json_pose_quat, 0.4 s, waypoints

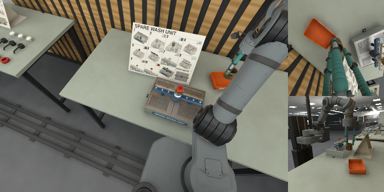R 616 -77 1012, -1 0 -100, -96 -29 1, 50. Base. Camera 2 192 1579, 46 17 -87, 35 -94 0
{"arm": {"position": [0.616, -0.077, 1.012], "rotation": [0.003, 0.803, -0.596, -0.005], "gripper": 0.050}, "base": [0.000, 0.000, 0.000]}

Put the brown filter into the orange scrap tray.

{"arm": {"position": [0.690, -0.115, 0.936], "rotation": [-0.001, 0.804, -0.595, 0.002], "gripper": 0.041}}
